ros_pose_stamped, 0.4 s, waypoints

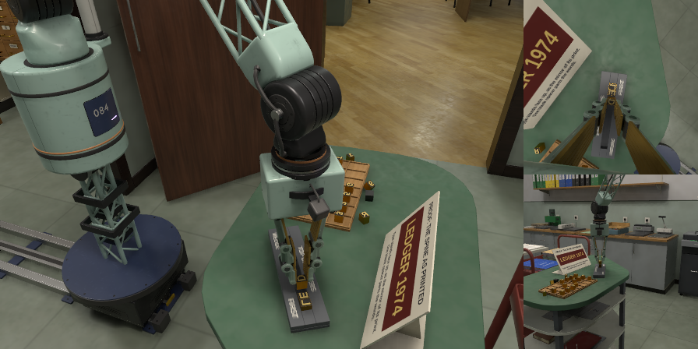R 898 -371 76, 0 0 -100, -86 -50 0, 19. Camera 1049 -858 647, -33 75 -57, 93 37 -6
pose: {position: {x: 0.8978, y: -0.3709, z: 0.0756}, orientation: {x: 0.867, y: -0.499, z: -0.002, w: 0.002}}
gripper: {position: 0.0186}

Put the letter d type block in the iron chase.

pose: {position: {x: 0.8985, y: -0.3713, z: 0.0643}, orientation: {x: 0.864, y: -0.504, z: -0.001, w: 0.002}}
gripper: {position: 0.0000}
